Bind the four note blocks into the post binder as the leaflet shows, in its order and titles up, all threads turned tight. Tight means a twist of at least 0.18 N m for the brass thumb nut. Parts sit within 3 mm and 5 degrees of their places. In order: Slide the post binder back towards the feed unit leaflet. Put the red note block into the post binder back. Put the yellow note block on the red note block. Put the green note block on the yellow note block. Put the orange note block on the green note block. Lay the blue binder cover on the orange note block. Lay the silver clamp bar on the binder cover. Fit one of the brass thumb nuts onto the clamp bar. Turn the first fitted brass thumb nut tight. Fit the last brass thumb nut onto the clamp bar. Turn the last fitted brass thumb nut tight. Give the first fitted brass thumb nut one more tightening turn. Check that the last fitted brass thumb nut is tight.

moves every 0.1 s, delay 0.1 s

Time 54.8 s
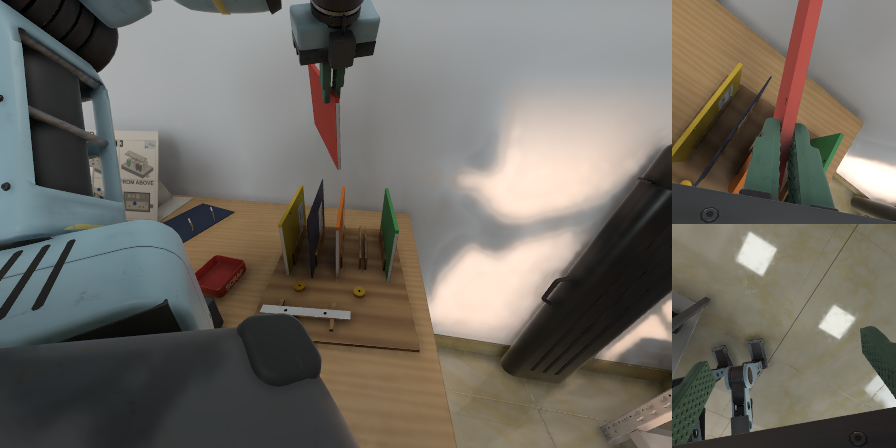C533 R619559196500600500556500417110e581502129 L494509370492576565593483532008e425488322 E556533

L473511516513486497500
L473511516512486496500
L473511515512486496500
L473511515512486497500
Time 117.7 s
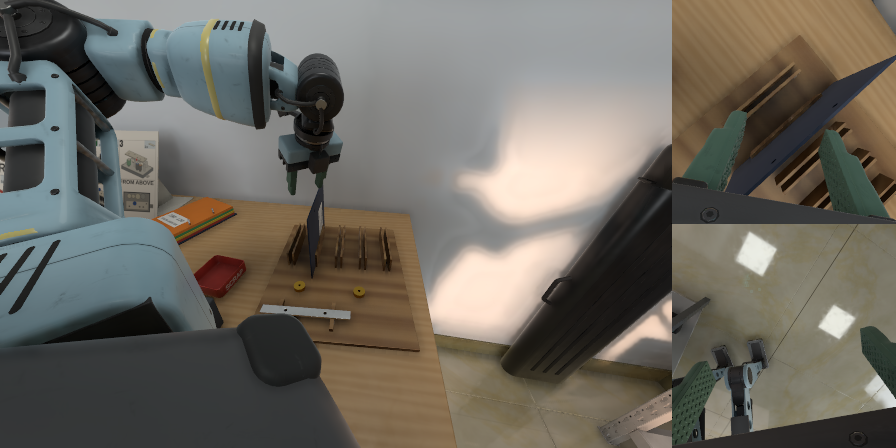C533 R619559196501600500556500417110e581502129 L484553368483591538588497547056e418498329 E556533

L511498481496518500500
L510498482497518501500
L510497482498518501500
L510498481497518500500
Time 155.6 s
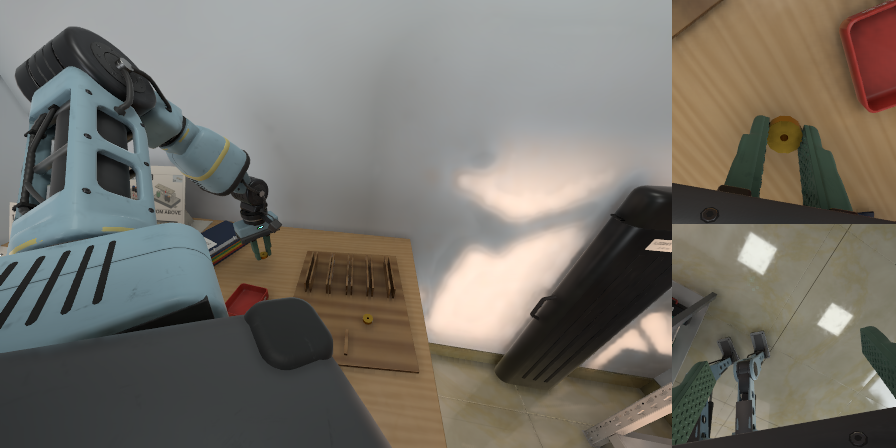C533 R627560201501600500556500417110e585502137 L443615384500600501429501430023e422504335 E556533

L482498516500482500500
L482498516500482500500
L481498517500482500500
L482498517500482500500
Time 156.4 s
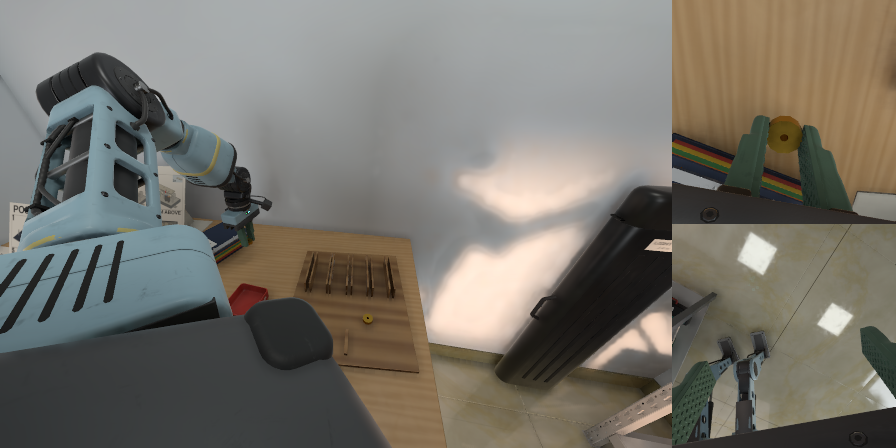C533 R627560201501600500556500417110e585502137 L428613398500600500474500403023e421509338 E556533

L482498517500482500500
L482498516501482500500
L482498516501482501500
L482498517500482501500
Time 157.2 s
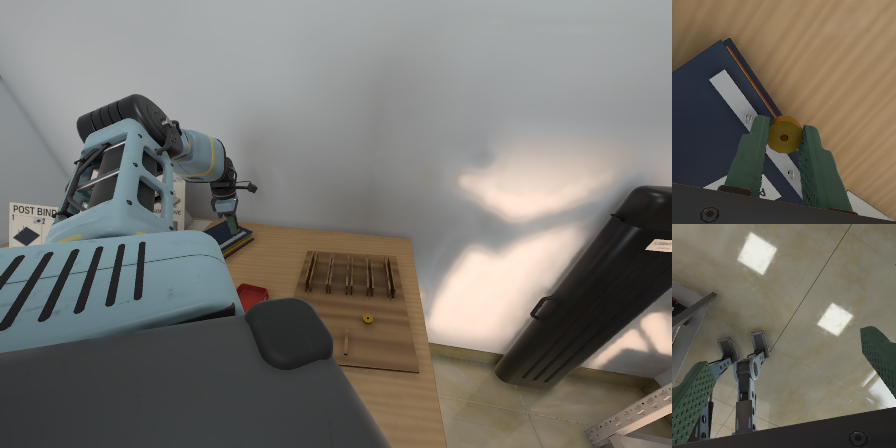C533 R627560201501600500556500417110e585502137 L411611413500600501533500405023e421522344 E556533

L486499512500487500500
L489499510500489500500
hold
L498500501500498501500
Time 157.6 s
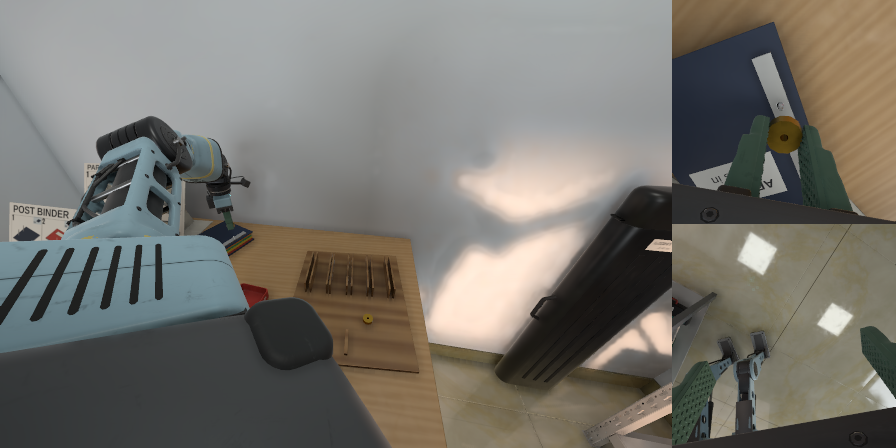C533 R627560201501600500556500417110e585502137 L406611417501600500547500412023e421528346 E556533

hold
hold
L499512499501500499500
L498524499
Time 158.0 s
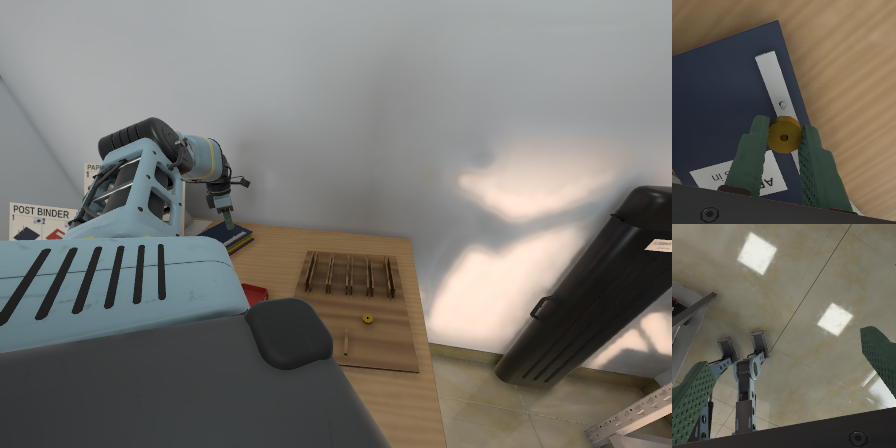C533 R627560201501600500556500417110e585502137 L406613417500600501548501412023e420529347 E556533

L499524500501500499500
L502515503
L503509503
L502506501
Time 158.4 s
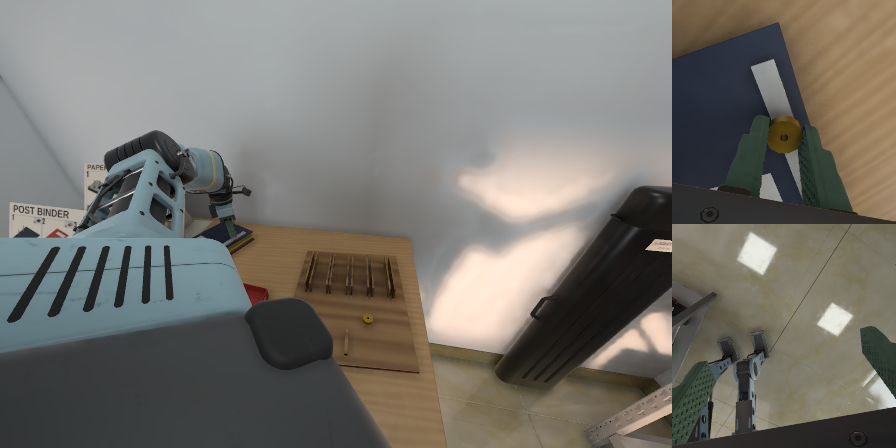C533 R627560201501600500556500417110e585502137 L406620418501600502548501412023e420534347 E556533

L500503501
L500504500
L500505500
hold
hold
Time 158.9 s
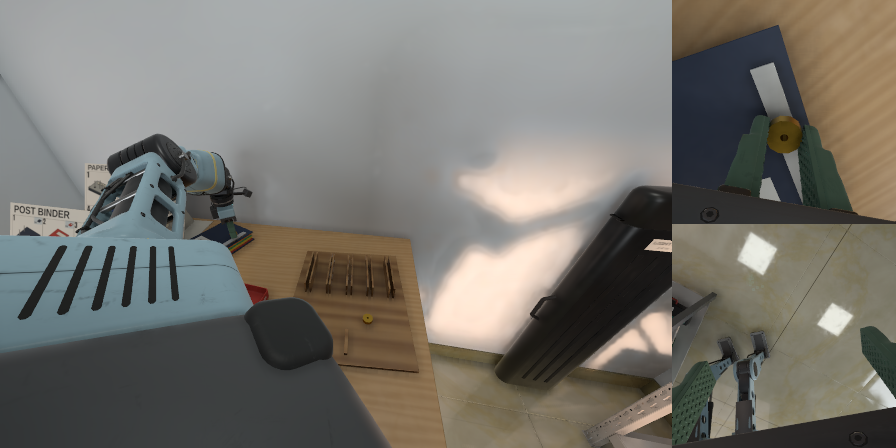C533 R627561202501600500556500417110e585502137 L406621418501600502548501412023e420535348 E556533

L500503500
L500502500
L500502499
L499502499
hold
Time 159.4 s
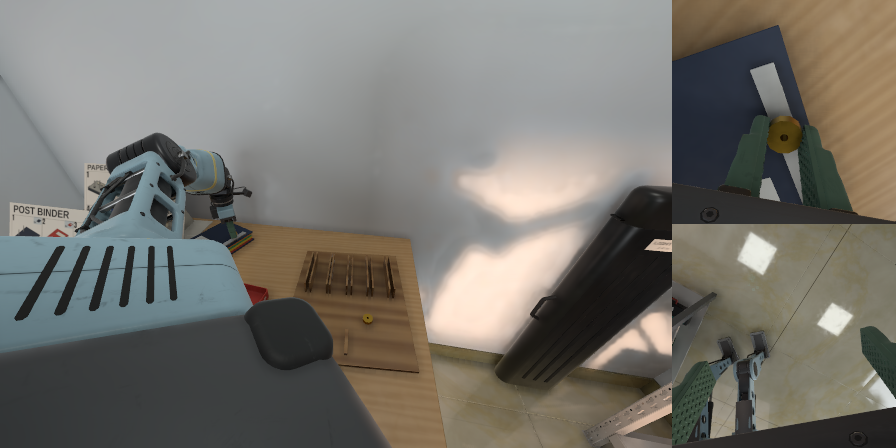C533 R627560201501600500556500417110e585502137 L406621418501600502548501412023e420535348 E556533

hold
L499502500
hold
L499502501
L500502501
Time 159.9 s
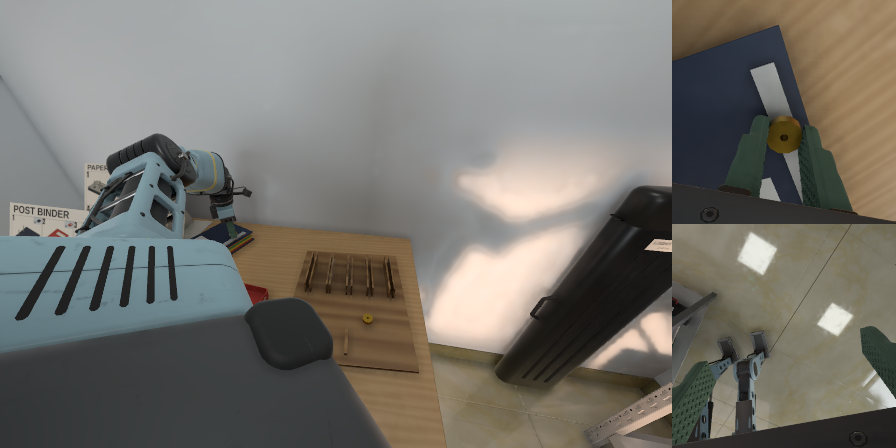C533 R627560201501600500556500417110e585502137 L406621418501600502548501412023e420535348 E556533

hold
L501502500
hold
L502502499
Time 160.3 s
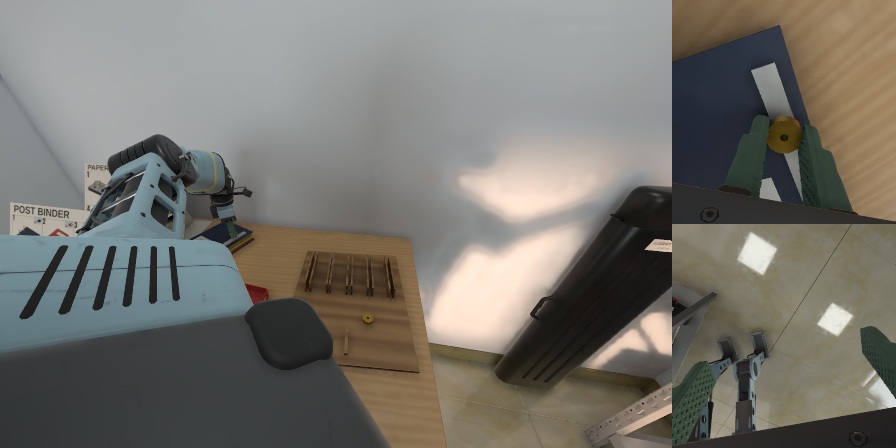C533 R627560202501600500556500417110e585502137 L406621418501600502548501412023e420535348 E556533

hold
L501502498
hold
L499503498
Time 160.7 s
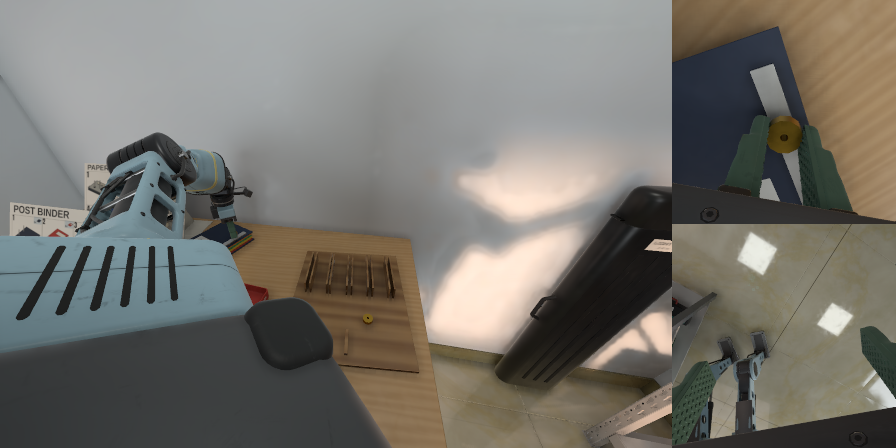C533 R627560201501600500556500417110e585502137 L407621418501600502548501412023e420534348 E556533

hold
L498503499
hold
L498503500
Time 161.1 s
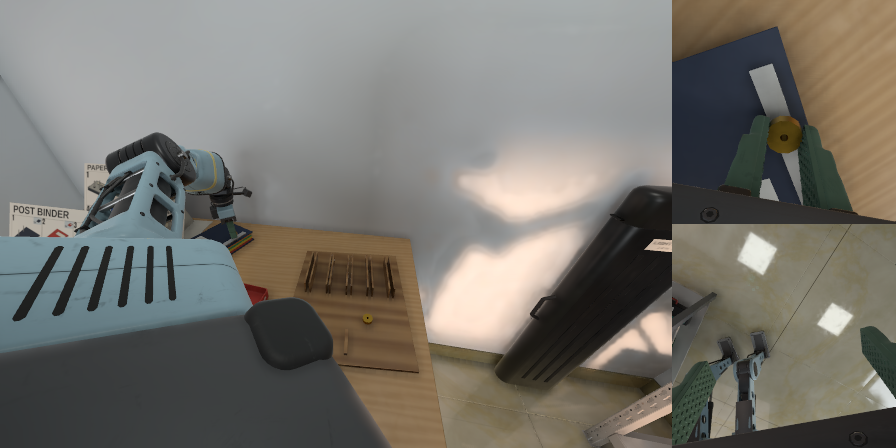C533 R627560202500600500556500417110e585502137 L406621418502600502548501412023e419535348 E556533

hold
L499504500
hold
hold
hold
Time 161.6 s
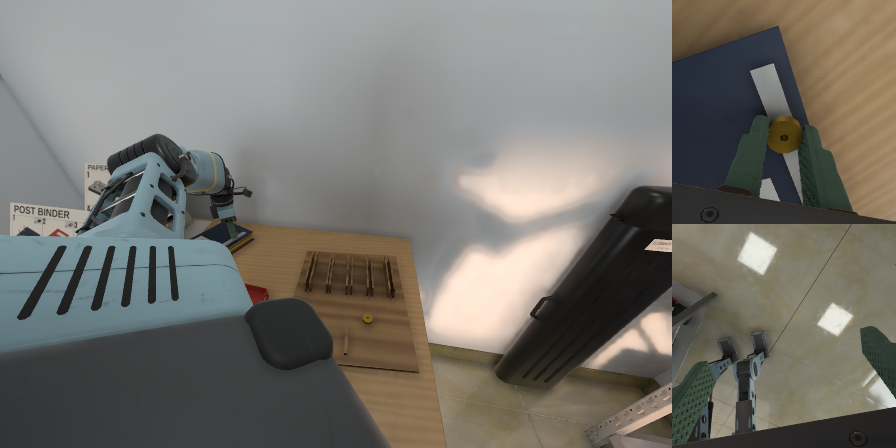C533 R627560202501600500556500417110e585502137 L406621418501600502548501412023e420535348 E556533

hold
L499502499
hold
L498502498
hold
L498502499
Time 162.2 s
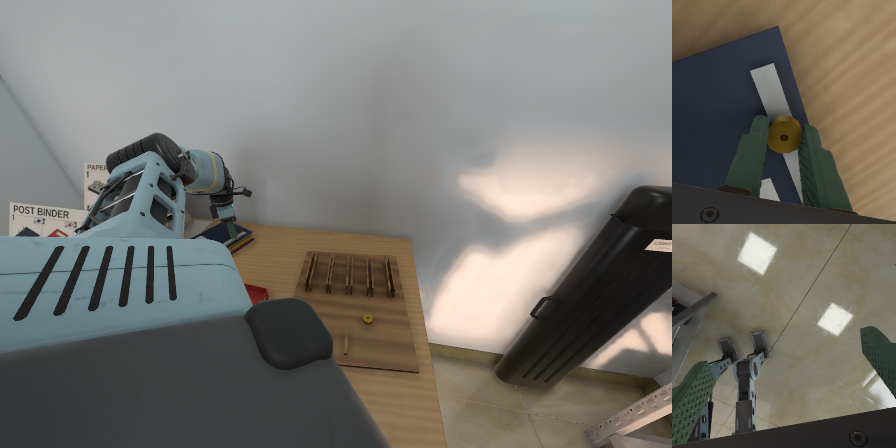C533 R627560201501600500556500417110e585502137 L406621418501600502548501412023e420535347 E556533

L499500502
L500499502
L501500502
L501500503
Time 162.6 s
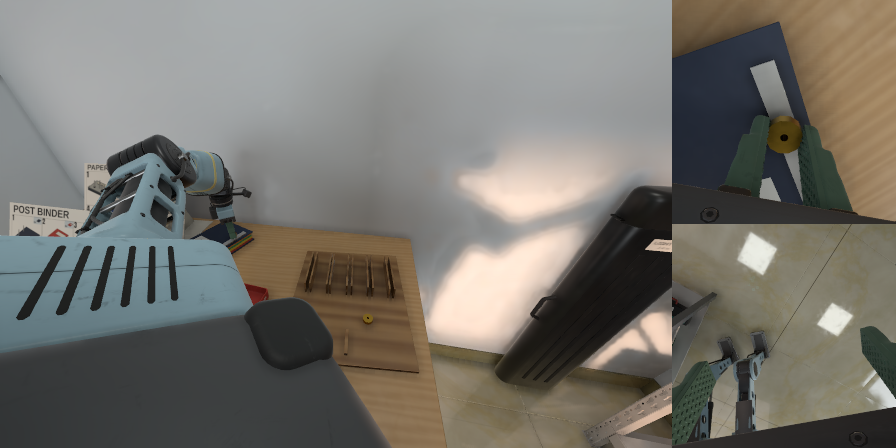C533 R627560201501600500556500417110e585501137 L406621418501600501548501412023e420536348 E556533

L502500502
hold
L503500501
L503500500
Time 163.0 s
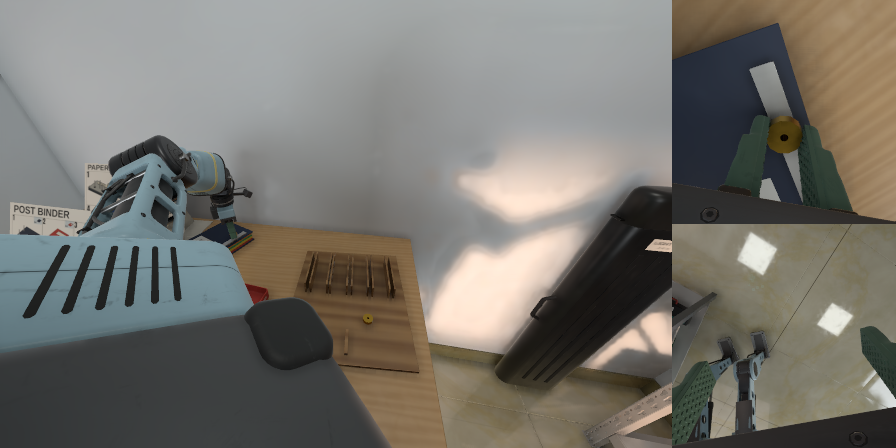C533 R627560201501600500556500417110e585502137 L406621418501600501548501412023e420536348 E556533

L503500499
L502500498
hold
L501500498
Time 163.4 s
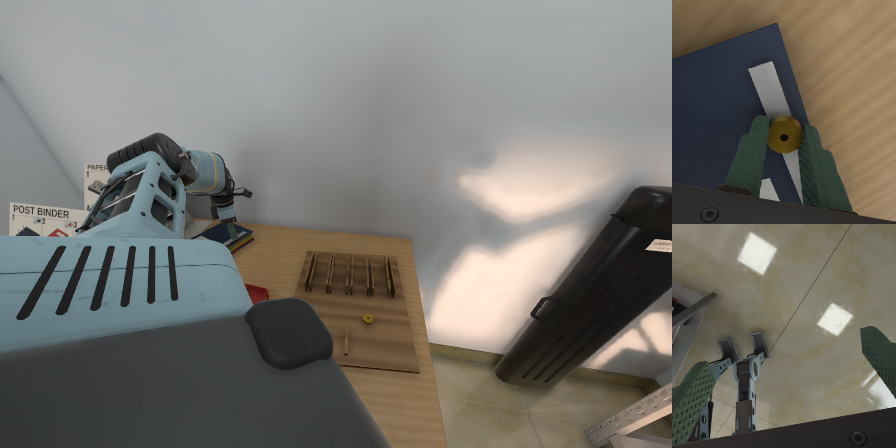C533 R627560201501600500556500417110e585502137 L406621418501600502548502412023e420534347 E556533

L500500498
L499500499
hold
L499500500
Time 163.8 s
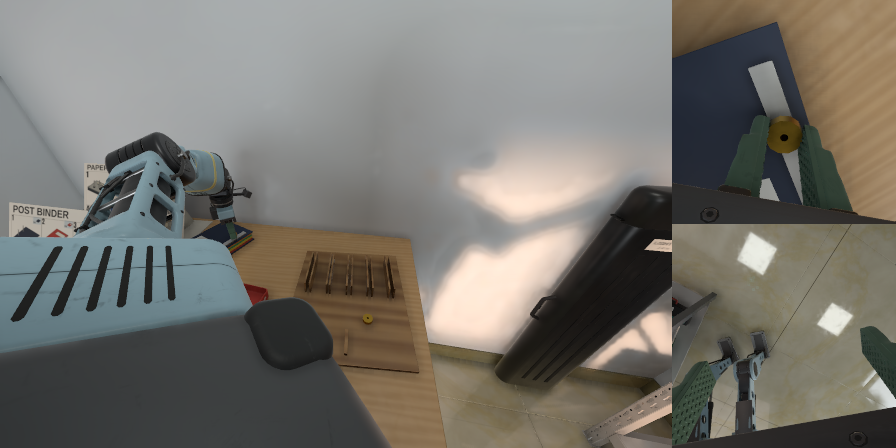C533 R627560201501600500556500417110e585501137 L406621417501600502548501412023e420535347 E556533

L500500501
L501501501
hold
L501501500
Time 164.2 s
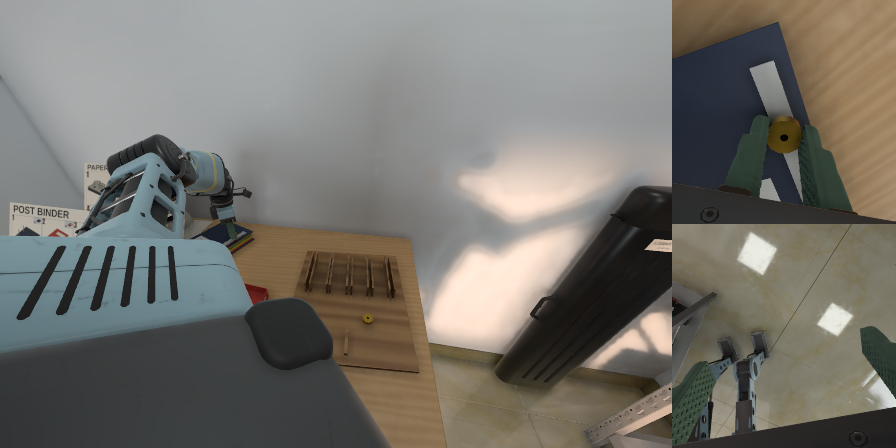C533 R627560201501600500556500417110e585502137 L406621418501600502548501412023e420535348 E556533

hold
hold
L500502500
L500503500500504500500
L500502500500522500500
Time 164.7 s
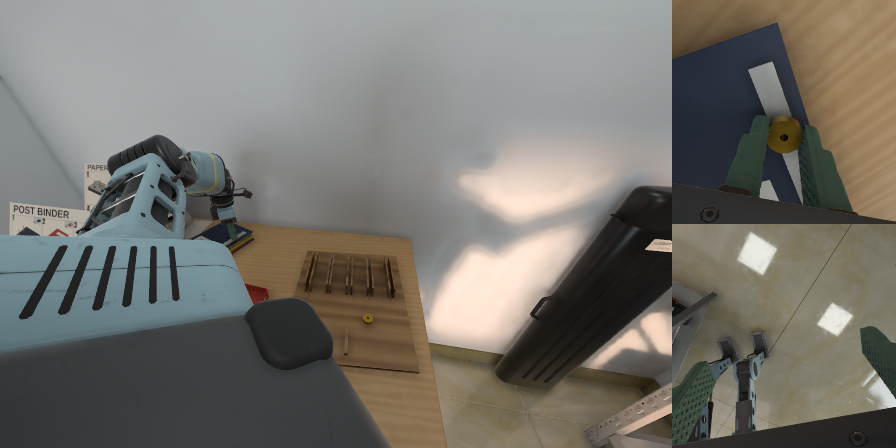C533 R627560201501600500556500417110e585502137 L406622418501600502548501412023e420536348 E556533

L501500501500541500500
L501500501500549500500
L501500501500550500500
L501500501500551500500
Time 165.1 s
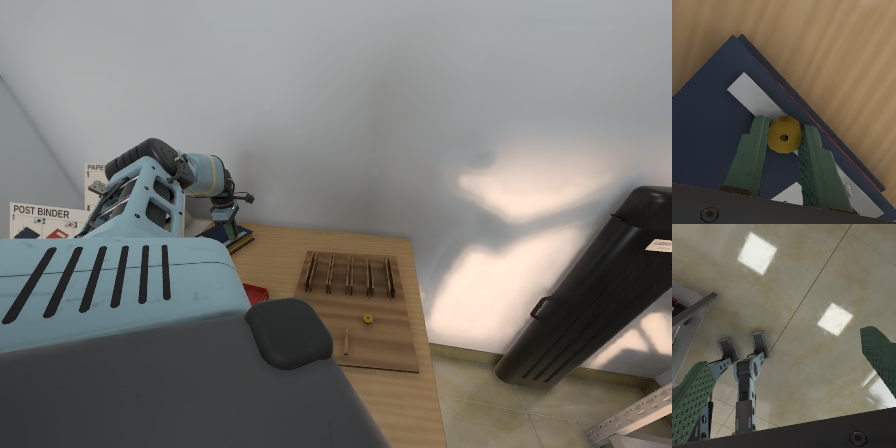C533 R627560201501600500556500417110e585502137 L406622418501600501498501400023e418537347 E556533

L501500501500551500500
L501500501500551500500
L501500501500551500500
L501499501500550500500
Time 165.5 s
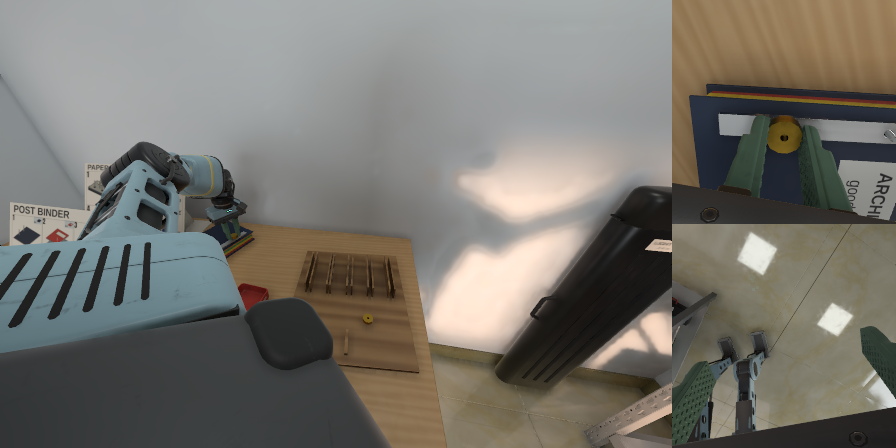C533 R627560201501600500556500417110e585502137 L406623418501600501429502430023e416539346 E556533

L501499501501550500500
L501499501501551500500
L501499500500551500500
L500499500500551500500
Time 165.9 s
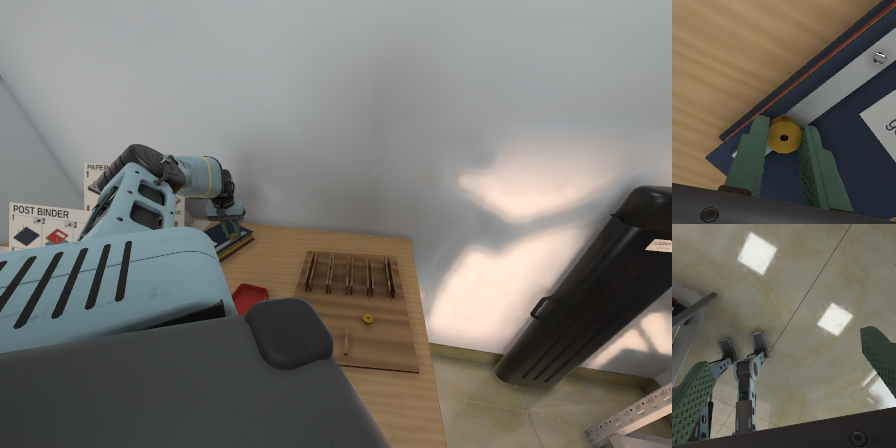C533 R627560201501600500556500417110e585502137 L406623418501600502400501499023e414540345 E556533

L500499500500551500500
L500499500500551500500
L500499500500551500500
L500499500501550500500
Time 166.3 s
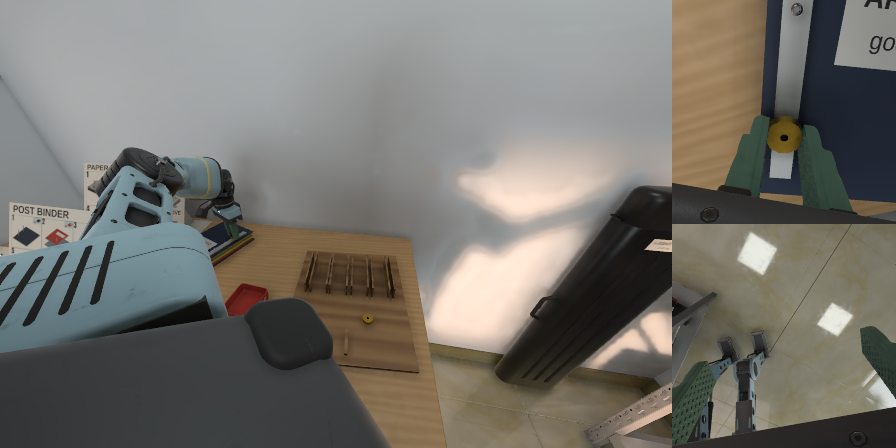C533 R627560201501600500556500417110e585502137 L407623418501600501428500569023e413541345 E556533

L500499500501550500500
L500499500500551500500
L500499500500551501500
L500499500501551501500
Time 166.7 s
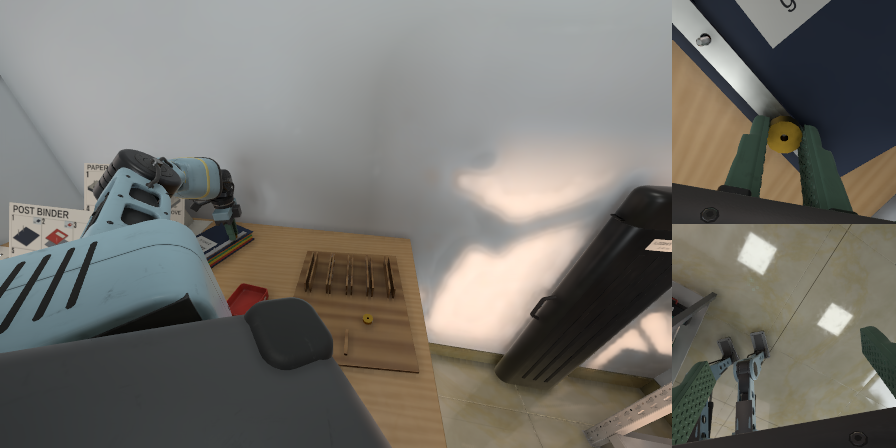C533 R627560201501600500556500417110e585502137 L407623418502600501505499600023e412542344 E556533

L499499500500551500500
L499499500500551500500
L499499500500551500500
R500500500 L499499500500551500500
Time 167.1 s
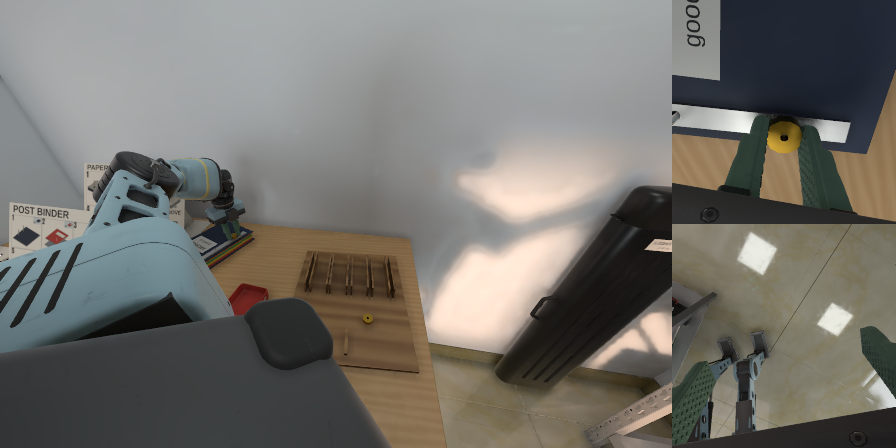C533 R627560201501600500556500417110e585501137 L407623418501600501567498575023e411542344 E556533

L499499500501547500500
L500499500501529500500
L500499501500510500500
hold
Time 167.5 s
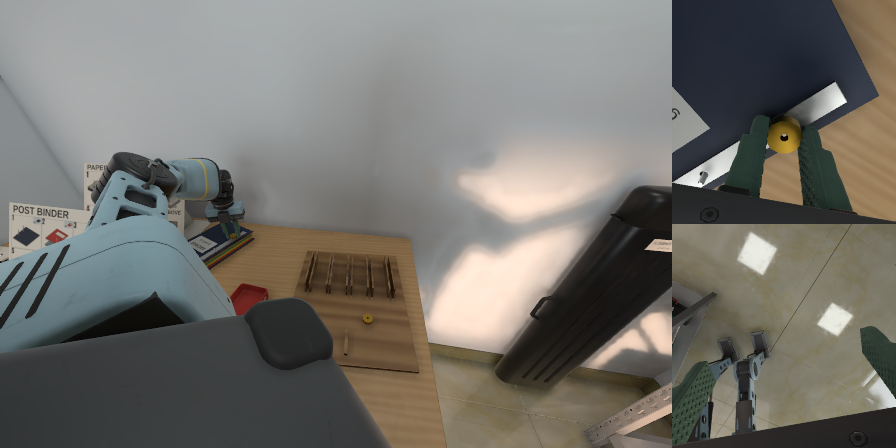C533 R627560202501600500556500417110e585501137 L407623417502600502598498519023e411543344 E556533

hold
L500499500500500500515
hold
hold
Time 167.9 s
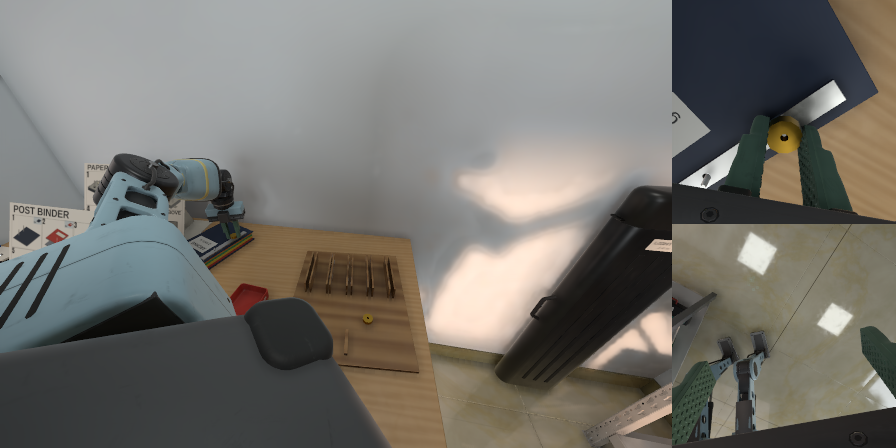C533 R627560202501600500556500417110e585501137 L406623418502600501598498519027e411543344 E556533

hold
L500500500500496500500
L500500500500478500500
L500500500500459500500
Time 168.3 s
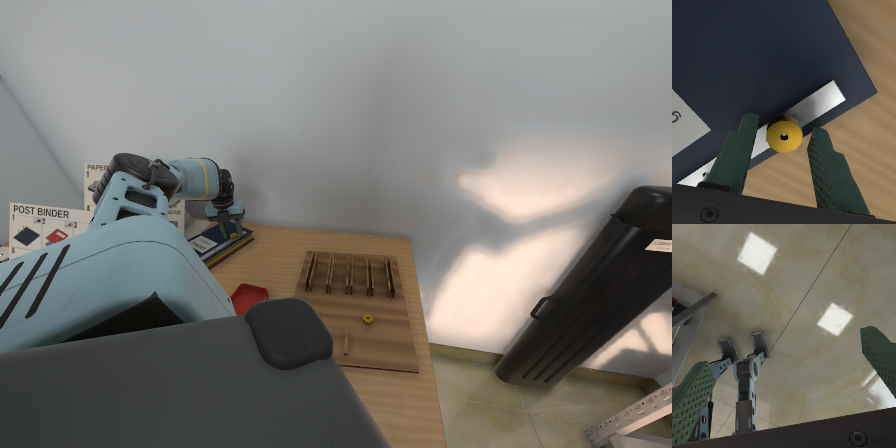C533 R627560202501600500556500417110e585501137 L406622418502600501598498521038e411543344 E556533

L500501500500450500500
L500501500500448500500
L501500500500448500500
L500500500500449500500
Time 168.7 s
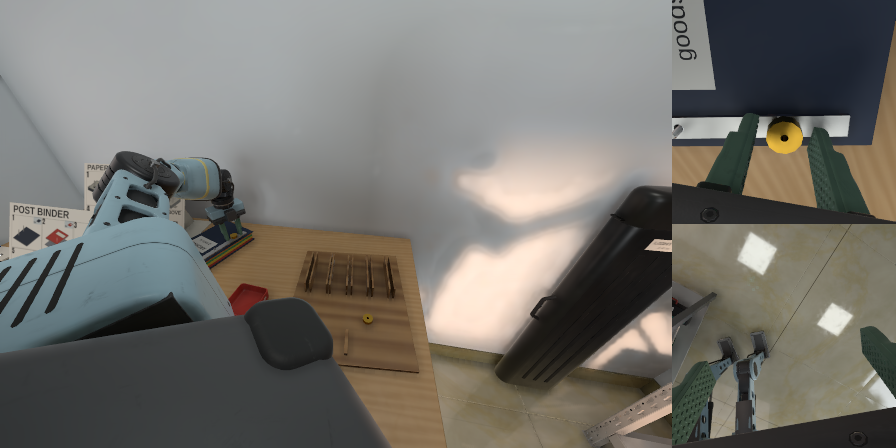C533 R627560202501600500556500417110e585502137 L406623418501600502561498579038e411542344 E556533

L500500500500449499500
L500500500500448499500
L500500500500448500500
L500500500500448500500e500500501
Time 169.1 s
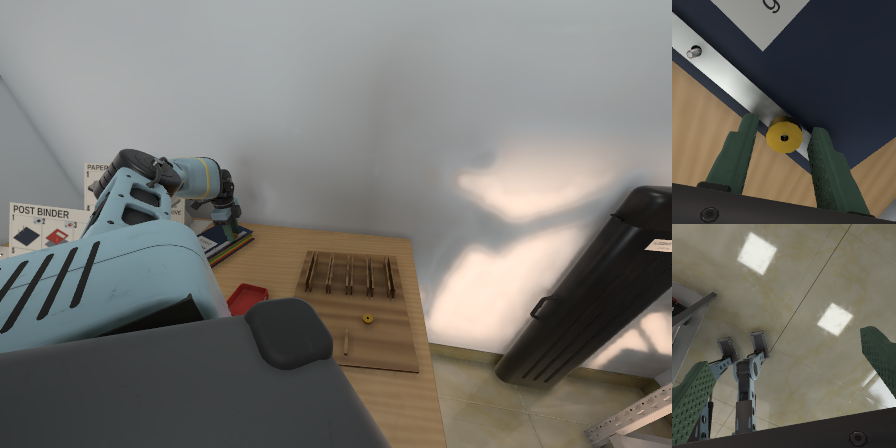C533 R627560202501600500556500417110e585502137 L406623418501600501478499598038e413541345 E556533

L501499500500448500500
L500500500500449500500
L500500500500449500500
L500500501500448499500
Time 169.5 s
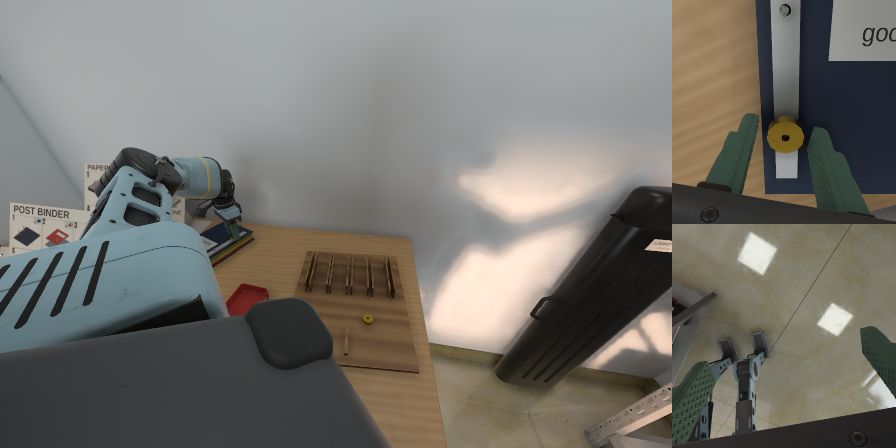C533 R627561202501600500556500417110e585502137 L407623418501600501421500562038e413541345 E556533

L500500500500448500500
L500501499500448500500
L500500500500449500500
L500500500500449500500
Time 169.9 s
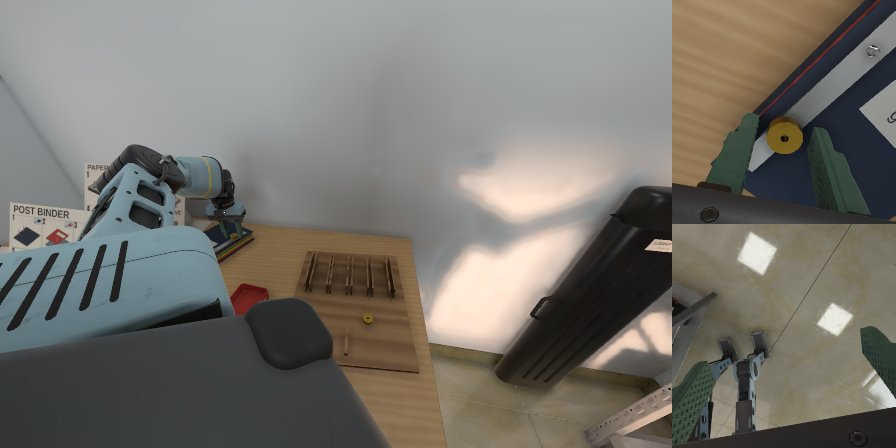C533 R627561202501600500556500417110e585502137 L407623418501600502401501488038e414539345 E556533

L500499500500448500500
L501500500500448499500
L501500500500448499500
L500500500500448500500
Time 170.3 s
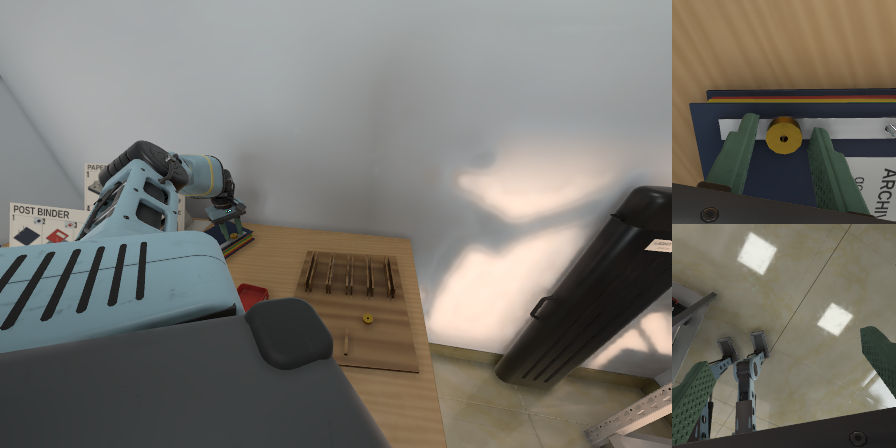C533 R627561202501600500556500417110e585502137 L407623418501600502439502421038e416538346 E556533

L500500500499449500500
L500500500499449500500
L500500500500448500500
L500500500500448500500e503498501
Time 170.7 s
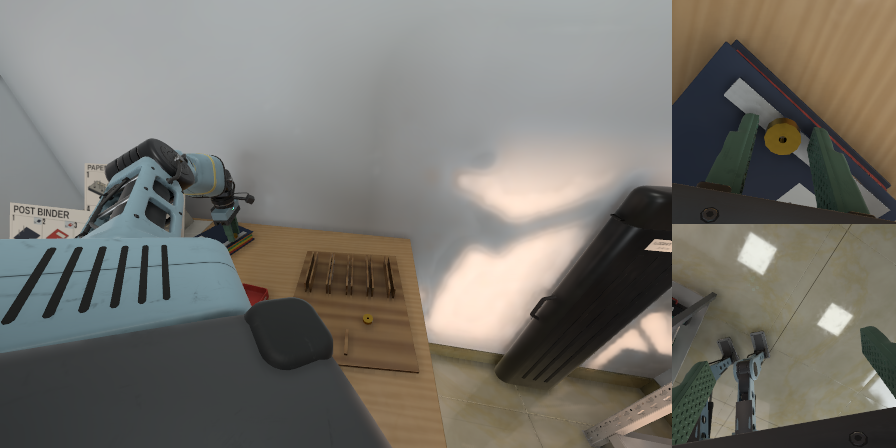C533 R627561202501600500556500417110e585502137 L407623418501600502522501402038e419536347 E556533

L500500499500449500500
L500500499500448500500
L500500500500448500500
L500501500500452499500
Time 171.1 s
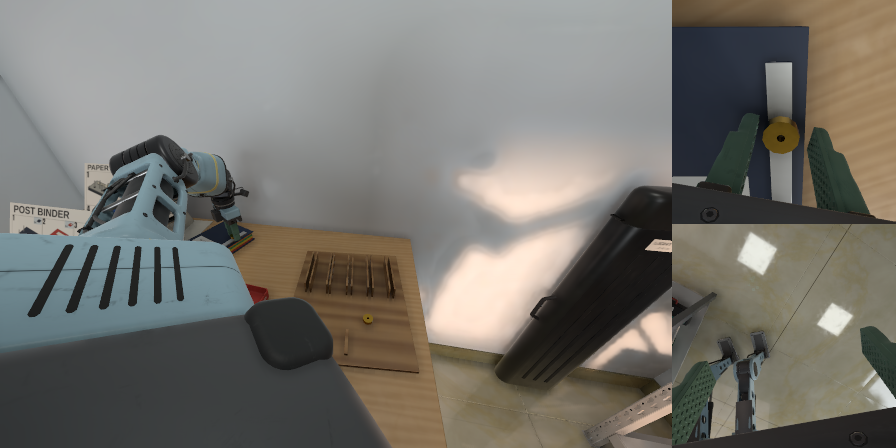C533 R627560202501600500556500417110e585502137 L407623418501600502579500439038e421535348 E556533

L500500500500470499500
hold
L500500500
hold
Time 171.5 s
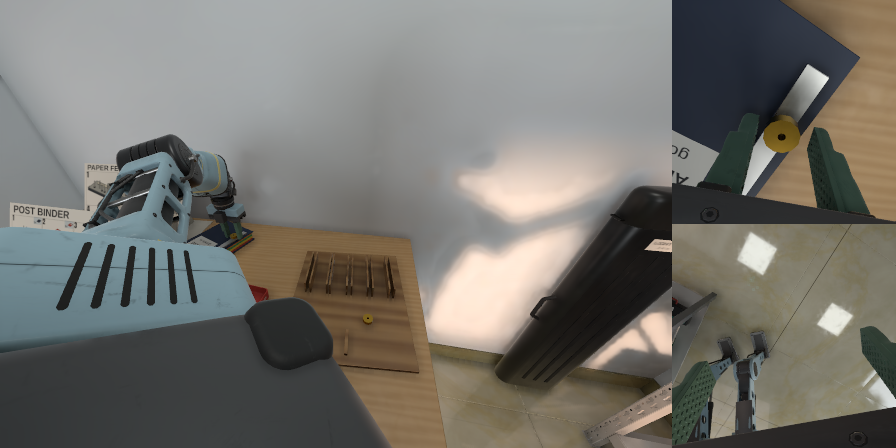C533 R627561202501600500556500417110e585502137 L407623418502600502598499480038e423535349 E556533

L500500500500500500462
hold
hold
hold
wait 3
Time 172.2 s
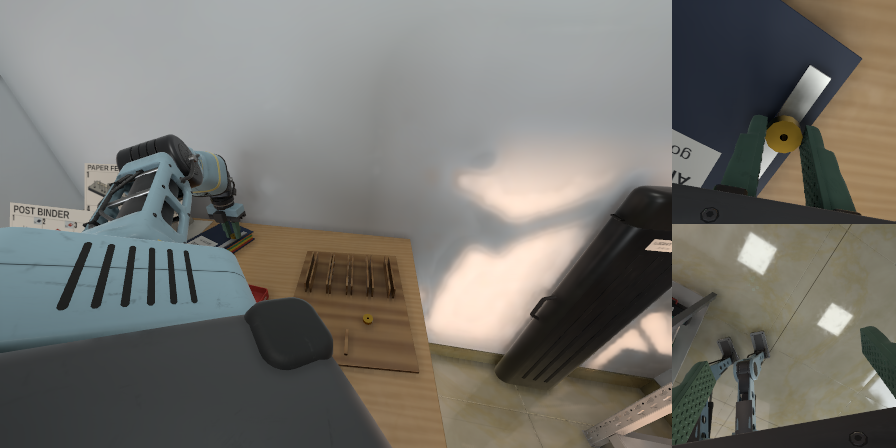C533 R627560202501600500556500417110e585502137 L407623418501600502598499480025e423535349 E556533

hold
L501500500500504500500
L501500500500522500500
L501500500500541500500
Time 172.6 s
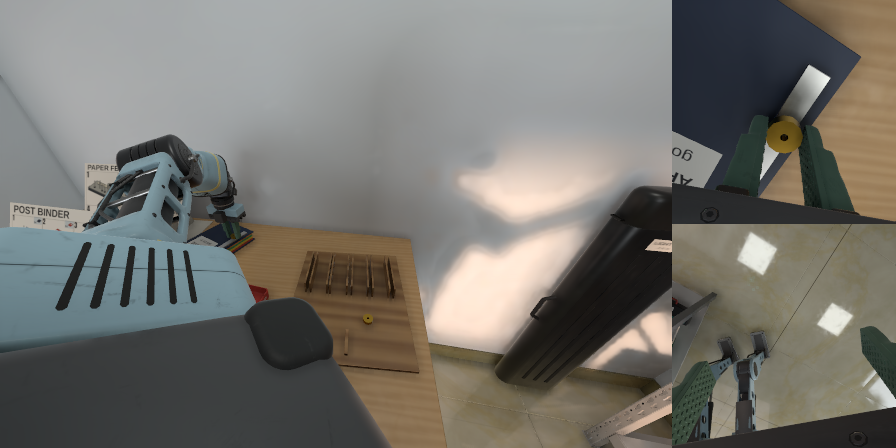C533 R627560202501600500556500417110e585502137 L407623418501600502597499474025e422535349 E556533

L501500500500550500500
L501500500500552500500
L501500500500553500500
L501500500500553500500
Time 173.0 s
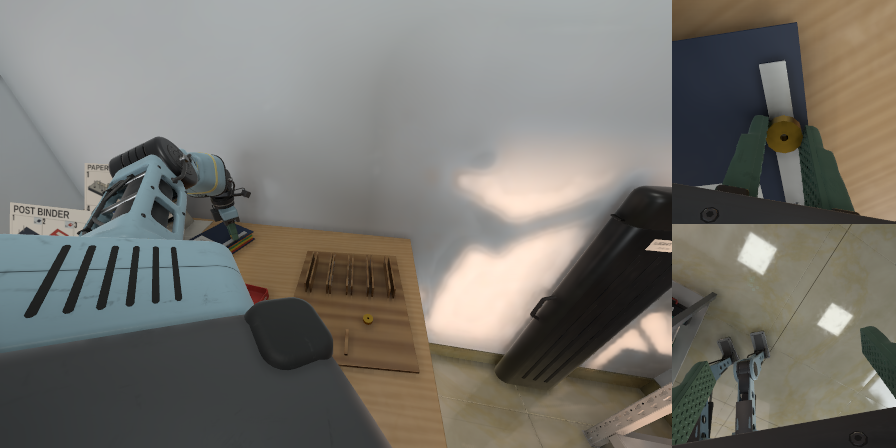C533 R627560202501600500556500417110e585502137 L406623418501600501545501411025e419537347 E556533

L501500501501553500500
L501500501501552500500
L501500501501552500500
L501500501500553500500
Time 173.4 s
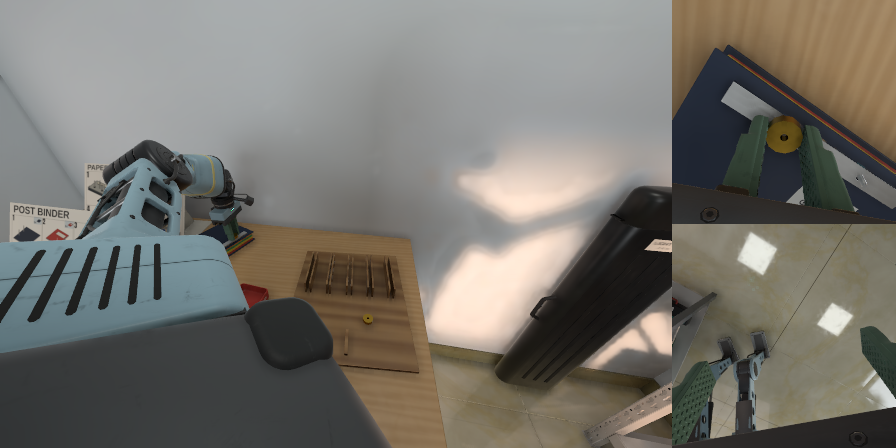C533 R627560202501600500556500417110e585502137 L406623418501600501479502402025e417538347 E556533

L501500501500553500500
L501500501501552500500
L501500500501552500500
L501500500500552500500
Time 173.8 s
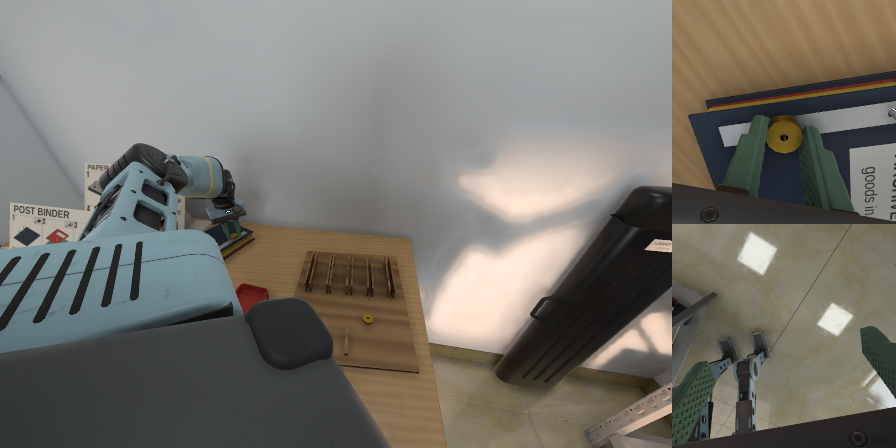C533 R627560202501600500556500417110e585502137 L407623418501600502411501455025e415539346 E556533

L501500500500552500500
L500500500500552500500
L500500500500552500500
L500500500500552500500
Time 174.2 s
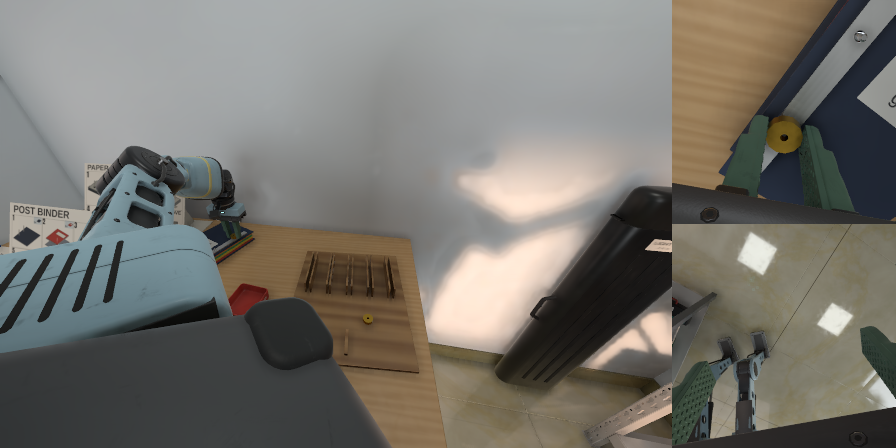C533 R627561202501600500556500417110e585502137 L407623418501600502405501532025e413541345 E556533

L500500500500551500500
L500500500500551500500
L500500500500552500500
L500500500500552500500
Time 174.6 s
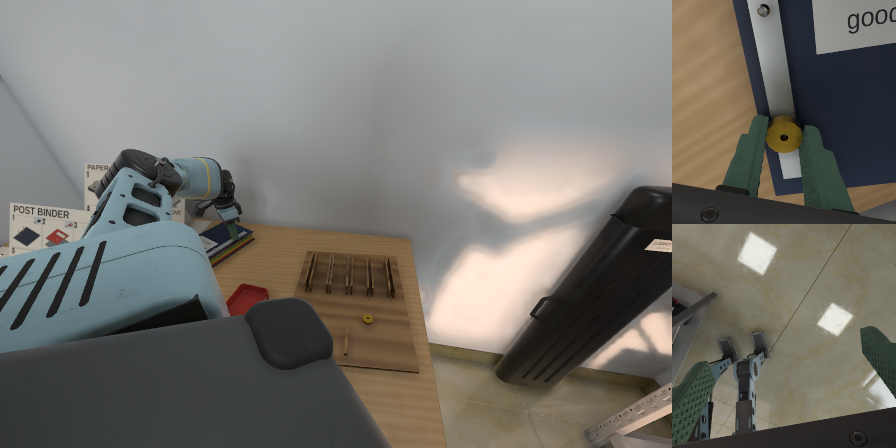C533 R627561202501600500556500417110e585502137 L407623418501600501447500585025e413541345 E556533

L500500500500552501500
L500500500501552501500
L500500501501552500500
L500500501500552500500
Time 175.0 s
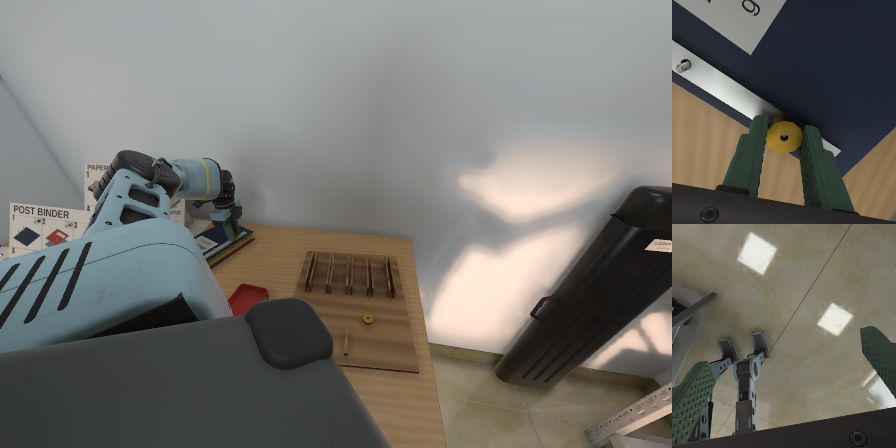C533 R627561202501600500556500417110e585502137 L407623418501600502532498595025e412542344 E556533

L500500501500551500500
L500500500500551500500
L499500500500552500500
L500500500500549500500
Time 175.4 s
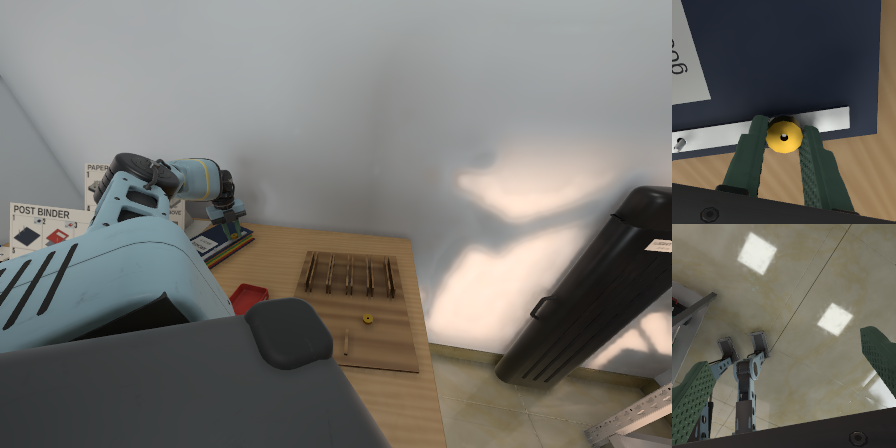C533 R627561202501600500556500417110e585502137 L407623418502600501590498544025e411543344 E556533

L500500501501530500500
hold
hold
L500500501500500500500
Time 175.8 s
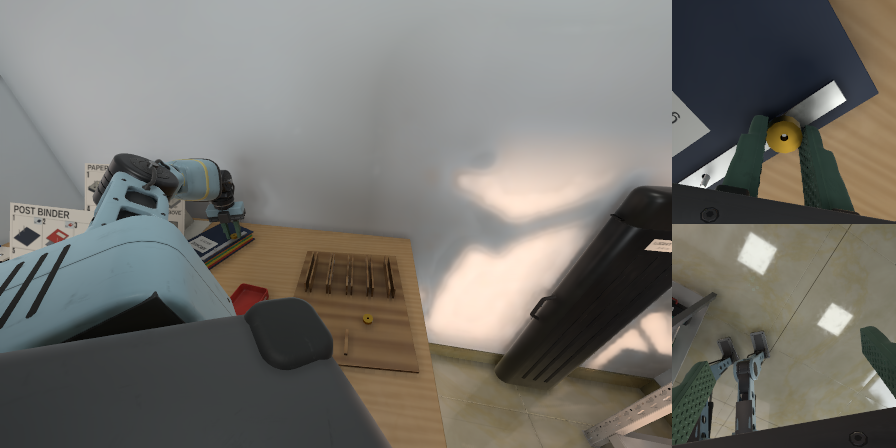C533 R627561202501600500556500417110e585502137 L407623418502600502598498519025e411543344 E556533

hold
hold
L500500501500500500513
hold
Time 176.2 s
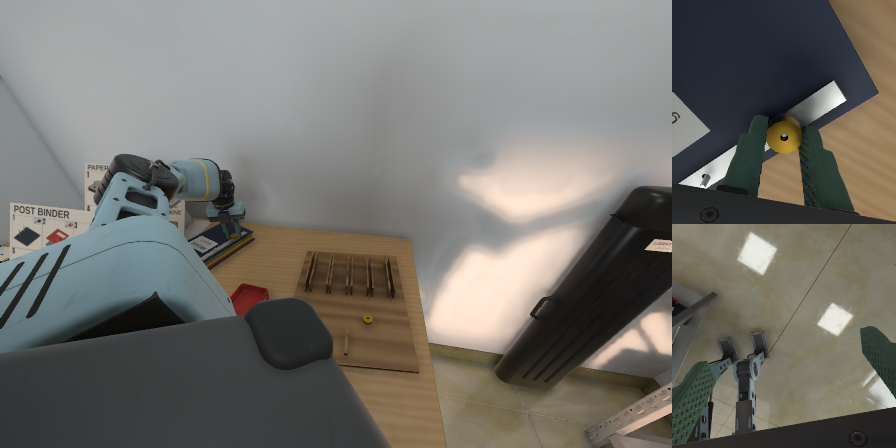C533 R627561202501600500556500417110e585502137 L407623418502600501598498519025e411543344 E556533

hold
hold
L500500499500496500500
L500500499500478500500
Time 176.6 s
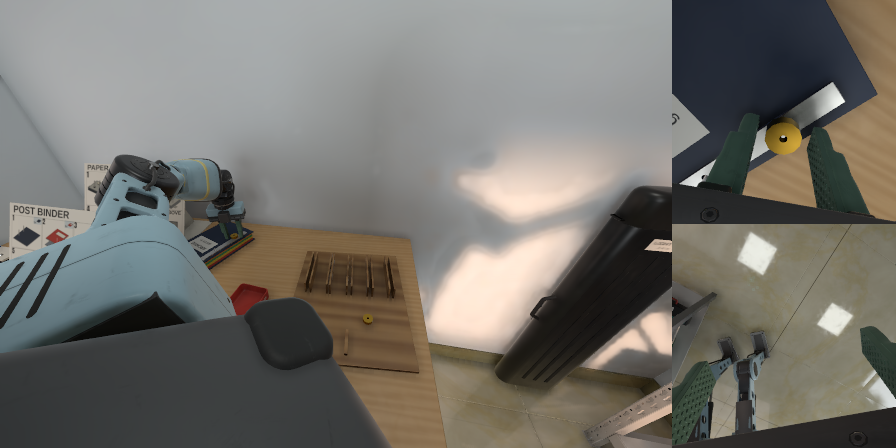C533 R627561202501600500556500417110e585502137 L407623418502600501598498520038e411543344 E556533

L500500500500459500500
L500500500500450500500
L500500500500449500500
L500500500500449500500
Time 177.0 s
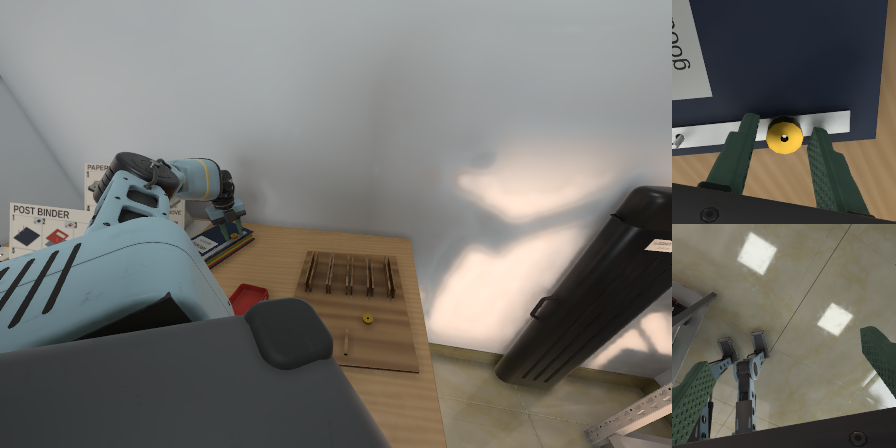C533 R627561202501600500556500417110e585502137 L407623418501600502569498572038e411542344 E556533

L500500500500448500500
L500500500500448500500
L501500501500448499500
L500500501500448499500
